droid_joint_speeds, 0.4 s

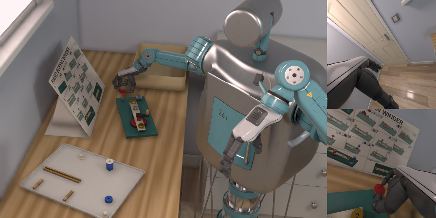R joints -45 23 72 83 74 -49 -5, 52 -709 65, 26 12 -96, 44 -90 1, 17, tips 17 25 107, 17 68 108, 6 45 63. L joints 107 55 -51 116 84 -111 54, 426 266 504, 0 0 -100, -100 0 0, 96, tips 15 12 123, 21 -106 124, 4 -106 125. Torso joints 343. Base. Camera 1133 767 1188, -56 -62 -55, -76 65 5

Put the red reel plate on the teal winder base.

[0.03, 0.00, -0.02, -0.05, 0.01, 0.03, -0.05, 0.98, 0.000, 0.000, 0.000, 0.000, 0.000, 0.000, 0.000, 0.000, 0.000, 0.00, 0.00, 0.00, 0.00, 0.00, 0.00, 0.00, 0.00, 0.000, 0.000, 0.000, 0.000, 0.000, 0.000, 0.000, 0.000, 0.000, 0.000, 0.000, 0.000, 0.000]
